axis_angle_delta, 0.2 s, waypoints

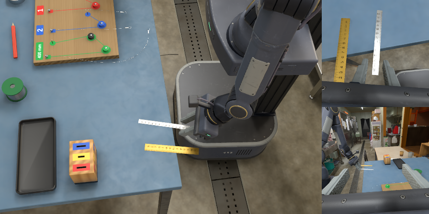R 448 -111 301, -1 100 -7, 100 2 5, 110. L 283 413 7, 53 -9 -84, -17 -99 0, 30. Camera 397 839 942, -5 -46 -88, -100 4 3

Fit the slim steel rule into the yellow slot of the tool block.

right position: 0.0 0.0 0.0; rotation: 0.38 -0.92 0.01 0.1
left position: 0.0 0.0 -0.4
